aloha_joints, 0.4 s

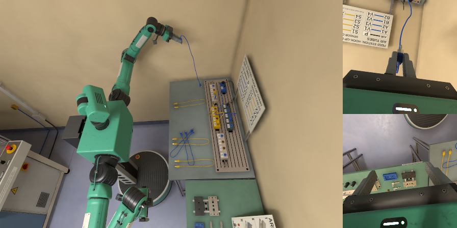R joints 98 90 -62 139 118 -112 54, 299 -385 373, 0 0 -100, 0 100 0, 110. L joints 114 90 -67 102 89 -85 13, 500 590 580, 80 0 -60, 0 100 0, 13. Torso joints 709. Base. Camera 527 -484 1298, -10 55 -83, 99 0 -12
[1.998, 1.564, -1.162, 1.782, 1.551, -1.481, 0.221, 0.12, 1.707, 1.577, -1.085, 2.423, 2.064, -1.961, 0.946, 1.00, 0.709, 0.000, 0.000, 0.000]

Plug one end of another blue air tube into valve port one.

[1.998, 1.565, -1.162, 1.783, 1.551, -1.480, 0.221, 0.00, 1.707, 1.577, -1.085, 2.423, 2.064, -1.961, 0.946, 1.00, 0.709, 0.000, 0.000, 0.000]
